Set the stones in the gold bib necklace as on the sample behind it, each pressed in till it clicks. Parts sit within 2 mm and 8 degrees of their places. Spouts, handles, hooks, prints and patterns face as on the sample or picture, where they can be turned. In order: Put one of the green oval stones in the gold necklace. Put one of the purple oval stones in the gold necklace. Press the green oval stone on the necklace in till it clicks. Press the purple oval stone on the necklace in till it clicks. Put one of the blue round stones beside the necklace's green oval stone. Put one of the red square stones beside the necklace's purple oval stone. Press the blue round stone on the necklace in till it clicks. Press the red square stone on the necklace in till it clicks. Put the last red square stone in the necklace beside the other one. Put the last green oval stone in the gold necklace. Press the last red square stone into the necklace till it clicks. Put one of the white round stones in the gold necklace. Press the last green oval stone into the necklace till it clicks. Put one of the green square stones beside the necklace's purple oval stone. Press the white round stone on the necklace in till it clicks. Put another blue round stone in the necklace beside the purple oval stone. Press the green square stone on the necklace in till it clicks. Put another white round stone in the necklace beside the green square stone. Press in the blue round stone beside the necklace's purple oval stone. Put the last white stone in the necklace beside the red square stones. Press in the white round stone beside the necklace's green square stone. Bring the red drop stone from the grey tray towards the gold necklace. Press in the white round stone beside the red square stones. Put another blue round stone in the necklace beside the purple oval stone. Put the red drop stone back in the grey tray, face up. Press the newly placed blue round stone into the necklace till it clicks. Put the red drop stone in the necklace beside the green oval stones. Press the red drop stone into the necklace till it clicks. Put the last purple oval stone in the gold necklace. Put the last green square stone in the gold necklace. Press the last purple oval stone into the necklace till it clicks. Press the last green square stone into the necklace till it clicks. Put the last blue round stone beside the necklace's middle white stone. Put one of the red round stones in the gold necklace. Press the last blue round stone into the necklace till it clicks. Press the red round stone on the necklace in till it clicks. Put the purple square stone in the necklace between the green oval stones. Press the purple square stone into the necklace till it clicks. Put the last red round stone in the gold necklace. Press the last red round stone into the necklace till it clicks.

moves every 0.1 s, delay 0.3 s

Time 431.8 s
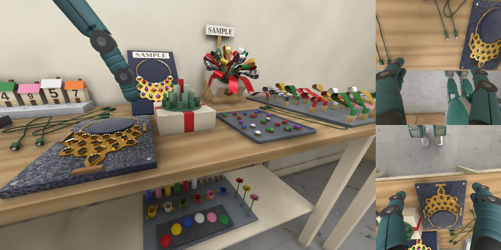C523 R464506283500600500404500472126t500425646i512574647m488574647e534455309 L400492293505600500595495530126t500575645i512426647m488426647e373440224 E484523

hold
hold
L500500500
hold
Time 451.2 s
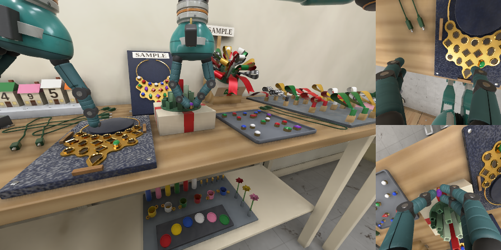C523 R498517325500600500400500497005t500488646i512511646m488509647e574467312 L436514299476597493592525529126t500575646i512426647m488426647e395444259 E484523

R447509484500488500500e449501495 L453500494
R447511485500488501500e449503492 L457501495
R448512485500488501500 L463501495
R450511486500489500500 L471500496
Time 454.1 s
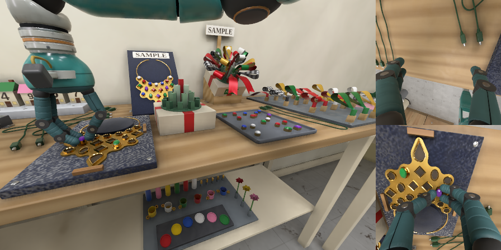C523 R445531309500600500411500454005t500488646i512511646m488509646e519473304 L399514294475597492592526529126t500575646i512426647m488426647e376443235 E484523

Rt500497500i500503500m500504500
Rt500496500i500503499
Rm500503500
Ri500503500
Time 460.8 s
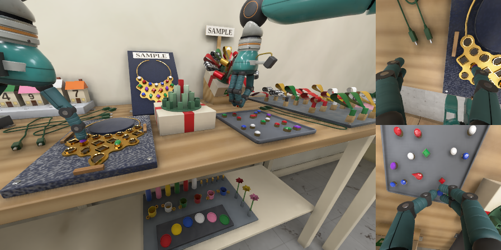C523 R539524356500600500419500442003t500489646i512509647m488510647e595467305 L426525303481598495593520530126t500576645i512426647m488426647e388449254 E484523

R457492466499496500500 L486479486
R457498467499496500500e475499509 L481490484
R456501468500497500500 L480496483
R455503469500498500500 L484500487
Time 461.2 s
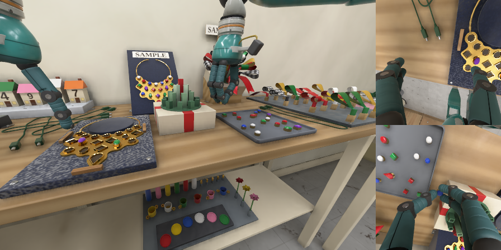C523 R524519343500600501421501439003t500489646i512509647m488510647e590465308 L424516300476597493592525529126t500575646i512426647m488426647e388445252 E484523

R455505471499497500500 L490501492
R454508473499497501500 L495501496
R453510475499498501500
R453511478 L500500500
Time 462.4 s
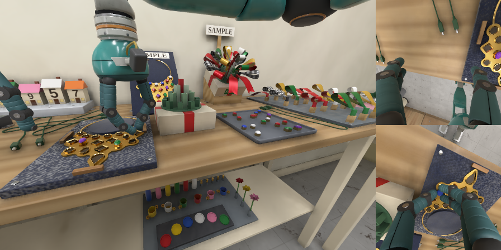C523 R470527312501600500427500431003t500489646i512509647m488510647e545472312 L416514293475597493592526529126t500575646i512426647m488426647e381443243 E484523

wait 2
R501503499
R501506498
R500507499
R500507500
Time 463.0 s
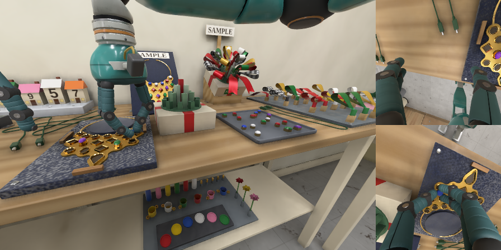C523 R469528311500600500427500431003t500489646i512509647m488510647e544473312 L416514293475597493592526529126t500575646i512426647m488426647e381443243 E484523

R500505500
R500504500
hold
hold
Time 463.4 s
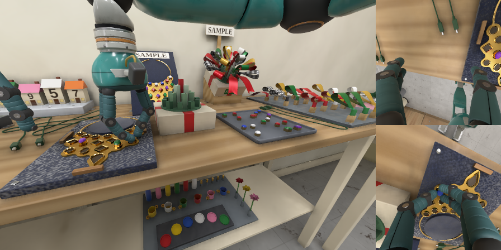C523 R470531311500600500427500431003t500490646i512509647m488510647e544474312 L416514293475597493592526529126t500575646i512426647m488426647e381443243 E484523

Ri500499500m500499500
Rt500501500
Rt500499500i500501500m500501500
Rt500498500i500503500m500503500
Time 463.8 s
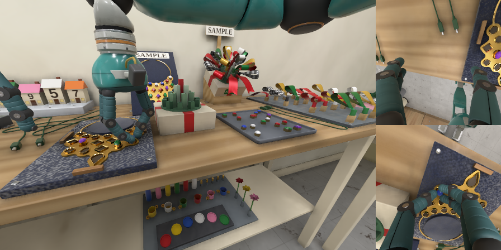C523 R470531311500600500428500431002t500489646i512508646m488509646e544474312 L416514293475597493592526529126t500575646i512426647m488426647e381443243 E484523

Rt500497500i500504500m500504500
Rt500496499i500505500m500505500
Rt500496500i500505501m500505501
Rt500498500i500506501m500506501
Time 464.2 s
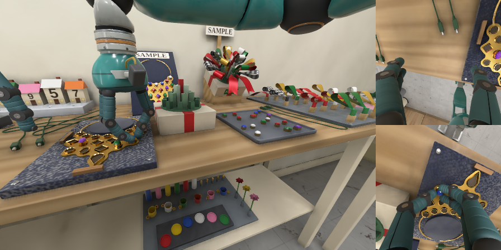C523 R470531311500600500428500431004t500488646i512509646m488510646e544474312 L416514293475597492592526529126t500575646i512426647m488426647e381443243 E484523

R500500500m500502501 L501500500
R502493500i500506502 L507500502
R508485502m500499500 L515500505e509497511
R523481509i500500501 L526500508e516496519
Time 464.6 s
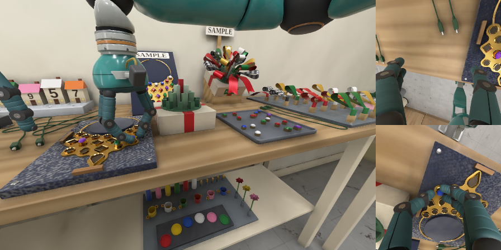C523 R470531311500600500427500431012t500484646i512511645m488515647e544475312 L416514293475597493592526529126t500575646i512426647m488426647e381443243 E484523

R539483516i500499500 L535500511
R548486520500501500500 L542501513
R550487522 L544500514
R549488525 L543502513
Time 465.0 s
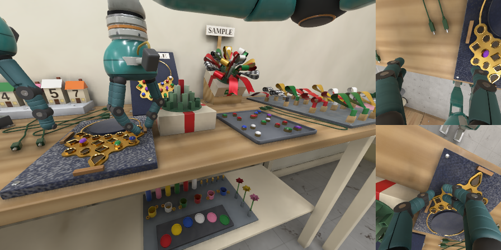C523 R474526313500600500427500431014t500484646i512516647m488515647e549472313 L422514295475597493592526529126t500575646i512426647m488426647e385442248 E484523

R547490527e542490494 L539503511
R545492530e538490493 L532506509
R544494532e534493492 L524507507e519502513
R543498535500501500500e529496491 L514508505500500499500
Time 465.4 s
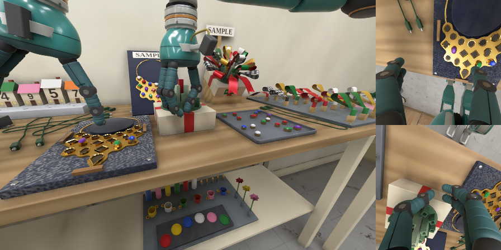C523 R498520324500600500427500432014t500484646i512515647m488515647e569469313 L442515301475596492592526529126t500575646i512426647m488426647e397443261 E484523

R542501537 L506506503
R539508537 L502505500
R537513538 L500503500
R535516539501501499500
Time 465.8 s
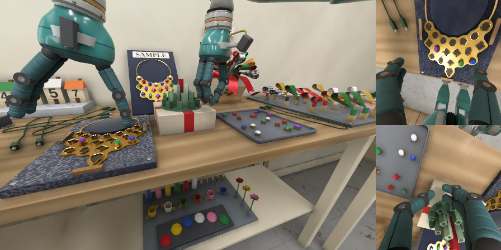C523 R515517337500600500427499432014t500484646i512515647m488515647e584465309 L451517304475597493592526529126t500575646i512426647m488426647e406444267 E484523

R533519536
R527519530
R521517524
R513514515
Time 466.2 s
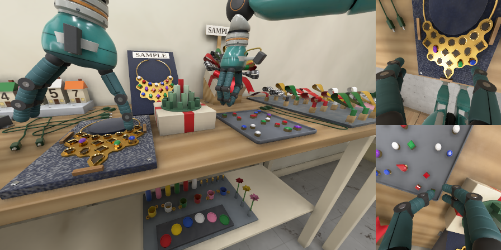C523 R531523353500600500426500433014t500484646i512515647m488515647e590467307 L452518304475597492592526529126t500575646i512426647m488426647e406445268 E484523

R507510507
R502506502
hold
R500501500
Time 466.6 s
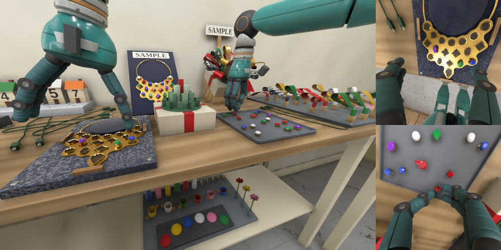C523 R541530364500600500426500433014t500484646i512515647m488515647e589471307 L452518304475597493592526529126t500575646i512426647m488426647e406445268 E484523

hold
hold
hold
R501503501500502500500t500496500i500504500m500504500
R501506502
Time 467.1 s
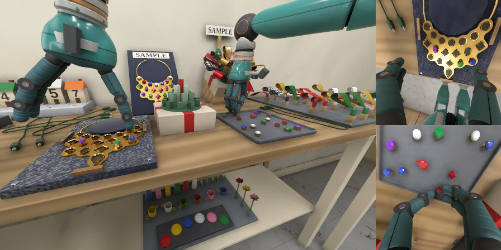C523 R541532365500600500426500433014t500484646i512515647m488515647e589471307 L452518304475597493592526529126t500575646i512426647m488426647e406445268 E484523

R501508502500501500500
R500507501
R500506500
R500504500
hold
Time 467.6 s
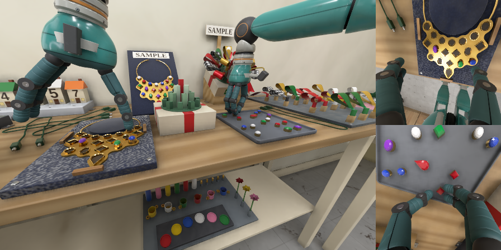C523 R542533365500600500425500434020t500481646i512518647m488518647e589472308 L452518304475597493592526529126t500575646i512426647m488426647e406445268 E484523

R501502500
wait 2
R500501500t500506500i500494500m500495500 L499503502
L498506504
Rt500506500m500495500 L498508503
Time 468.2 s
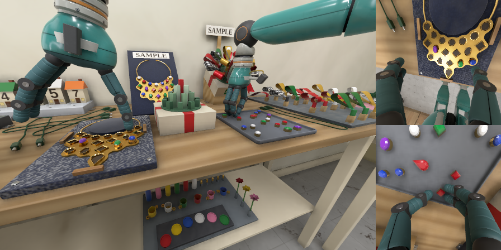C523 R542535365500600500424500435022t500480646i512519647m488519647e589473308 L452518304475597493592526529126t500575646i512426647m488426647e406445268 E484523

Rt500506500i500494500m500494500 L500508501
Rt500506500i500494500m500494500 L500509500
Rt500506500i500494500m500494500 L500508500
R500501499t500503499i500498499m500498499 L500506500
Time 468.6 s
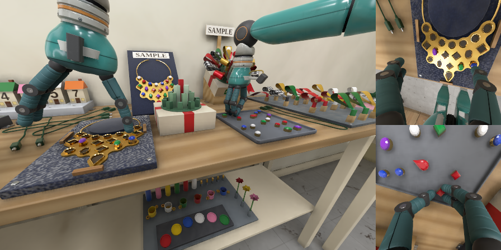C523 R542535365500600500424500435011t500486646i512514647m488514647e589473308 L451521305475597492592526529126t500575646i512426647m488426647e406447268 E484523

Rt500504498i500498498m500498498 L500504500
hold
hold
hold
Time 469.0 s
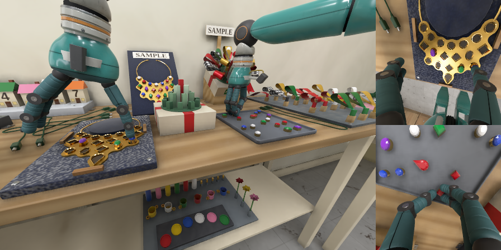C523 R542535365500600500424501435006t500488647i512511648m488511648e589473308 L451523305476597493592525529126t500575646i512426647m488426647e406448269 E484523

hold
R500492500 L498514499
R497483497e502489500 L497523499
R487476488500502501500e503486500 L496523498
R476476478499503500500e503488499 L496520498
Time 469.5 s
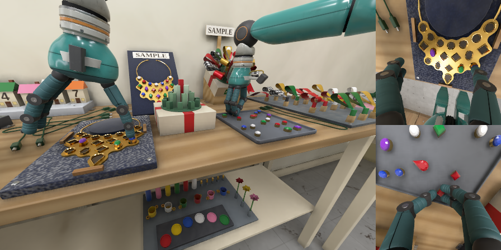C523 R542535365500600500424501435006t500489646i512512647m488512647e589473308 L451524305477597493592524530126t500575646i512426647m488426647e406449268 E484523

R470478471499503500500 L498511499
R467481467500503500500 L500500499
R466482464500503500500 L499487498t500499500
R465484463 L495475497
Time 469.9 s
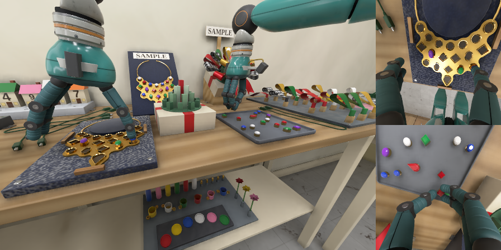C523 R538528361500600500423500436006t500489646i512512647m488512647e590469308 L451526306481598496594519530126t500575645i512426647m488426647e403450267 E484523

R463487463499503501500 L486473496
R461491464499504500500 L477480494
R458496467499505500500e473498508 L465490492
R455500471500505500500e467498509 L456496491
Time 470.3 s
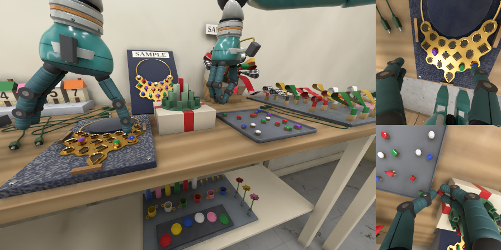C523 R522518343500600500421501439006t500489646i512512647m488512647e588465308 L450519304477597493593524529126t500575645i512426647m488426647e404447267 E484523

R453503475500506500500 L453499489e470496472
R452506477499507500500 L453501489e472497471
R452506480500507501500 L455499490500500501500
R451510481500507501500 L459501490
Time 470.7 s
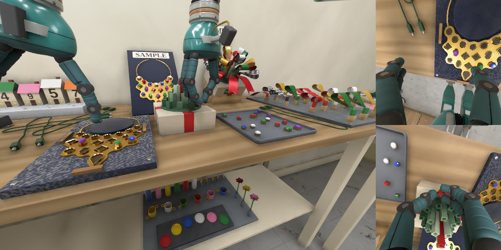C523 R504516329500600500417500445006t500489646i512512647m488512647e576465312 L436514301476597493592525529126t500575645i512426647m488426647e394443258 E484523

R451511482500508500500 L466501492
R451511483500508500500 L472501494
R452511484500508501500 L481500496
R455511485500507501500 L489500498
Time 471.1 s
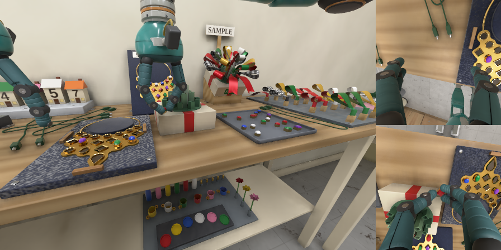C523 R483519320500600500411500454006t500489646i512512647m488512647e557467314 L416514296475597493592526529126t500575645i512426647m488426647e383443246 E484523

R462511487500506500500 L495500499
R470510490500505500500
R480508494500503501500
R490507496500502501500
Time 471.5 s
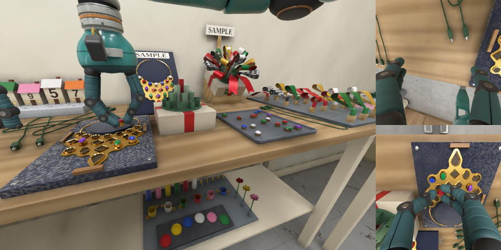C523 R462524312500600500406500465006t500489646i512512647m488512647e537470311 L407514294475597492592526529126t500575645i512426647m488426647e379443240 E484523

R496505498
hold
hold
hold
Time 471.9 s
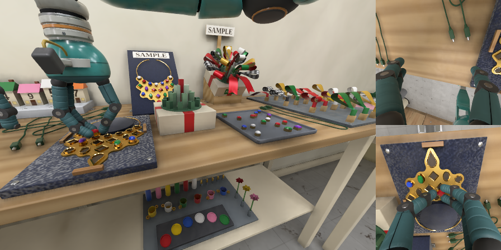C523 R453527309500600500405500470006t500489646i512512647m488512647e527472307 L407514294475597492592526529126t500575645i512426647m488426647e379443240 E484523

hold
R501503501500499500500
R502506501
R501507501 L500501500
R500506500e500499500
R500505500
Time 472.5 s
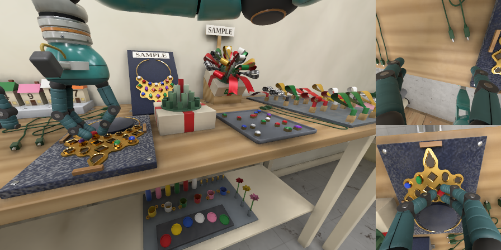C523 R452528309500600500405500470006t500489646i512512647m488512647e527473307 L407514294475597492592526529126t500575645i512426647m488426647e379443240 E484523

hold
hold
Rt500502499i500498500m500498500
Rt500501500i500499500m500499500
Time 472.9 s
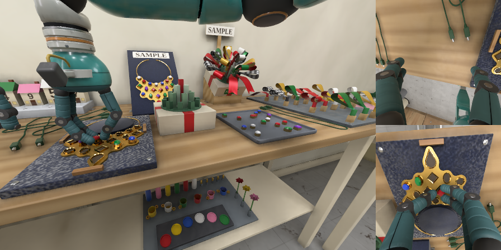C523 R453531309500600500405500470006t500489646i512512647m488512647e528473307 L407514294475597492592526529126t500575645i512426647m488426647e379443240 E484523

Rt500499500i500501500m500501500
Rt500497500i500502499m500502499
Rt500496500i500503499m500503499
R500501500
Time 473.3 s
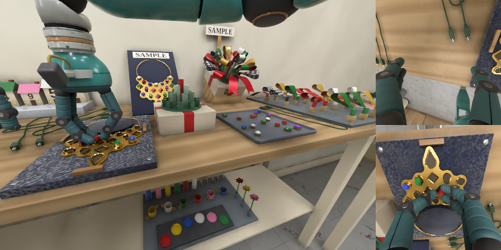C523 R453531309500600500405500470006t500489646i512512647m488512647e528473307 L407514294475597492592526529126t500575645i512426647m488426647e379443240 E484523

R500500500 L501500500
R503493501t500497501i500500501m500500501 L507500502
R508485502500499500500 L515500505
R523482508500497500500i500499500m500499500 L526500509
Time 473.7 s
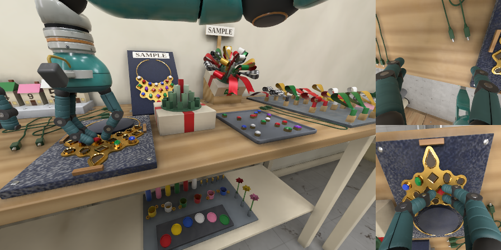C523 R453531309500600500405500470010t500487645i512514646m488514646e528473307 L407514294475597492592526529126t500575645i512426647m488426647e379443240 E484523

R539484513500495500500 L536500511e519497525
R548486516500494500500 L541501513
R551487516500494500500t500500499 L539502513
R551488517500494500500 L532505510
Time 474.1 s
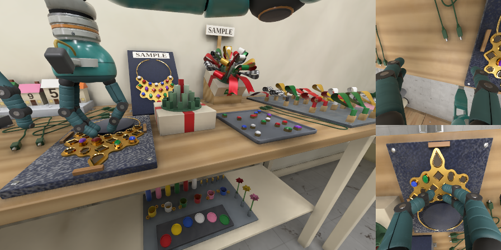C523 R455527310500600500405500468014t500484646i512515647m488515647e532471309 L411514296475597492592526529126t500575645i512426647m488426647e382444245 E484523

R550490518500494499500e548492502 L524508507
R550492519499494499500e547491499 L514508504
R550493521499495500500 L506507502
R550496522500495500500 L502506501
